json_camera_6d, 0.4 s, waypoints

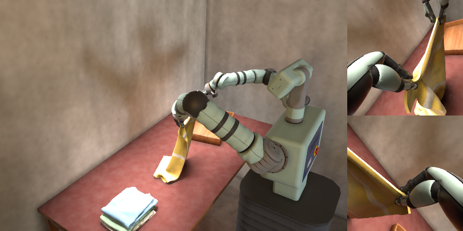R 119 -49 1687, -16 86 48, -93 -30 22, 0, tips 13 32 106, 19 41 105, 4 42 106. L 35 45 1526, 19 74 65, 47 52 -72, 0, tips 16 -29 106, 18 -43 106, 4 -36 102. Base. Camera 1151, -2 -87 -50
{"right": {"position": [0.119, -0.049, 1.687], "rotation": [-0.336, 0.414, -0.846, -0.928, -0.297, 0.224], "gripper": 0.000, "thumb": [0.013, 0.032, 0.106], "index": [0.019, 0.041, 0.105], "middle": [0.004, 0.042, 0.106]}, "left": {"position": [0.035, 0.045, 1.526], "rotation": [0.864, -0.438, 0.247, 0.466, 0.516, -0.719], "gripper": 0.000, "thumb": [0.016, -0.029, 0.106], "index": [0.018, -0.043, 0.106], "middle": [0.004, -0.036, 0.102]}, "base": [0.000, 0.000, 0.000]}

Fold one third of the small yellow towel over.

{"right": {"position": [0.143, -0.045, 1.674], "rotation": [-0.323, 0.416, -0.850, -0.939, -0.254, 0.232], "gripper": 0.000, "thumb": [0.014, 0.054, 0.097], "index": [0.016, 0.027, 0.099], "middle": [0.004, 0.035, 0.103]}, "left": {"position": [0.062, 0.050, 1.512], "rotation": [0.867, -0.441, 0.233, 0.448, 0.484, -0.751], "gripper": 0.000, "thumb": [0.015, -0.056, 0.096], "index": [0.016, -0.027, 0.099], "middle": [0.004, -0.034, 0.102]}, "base": [0.000, 0.000, 0.000]}
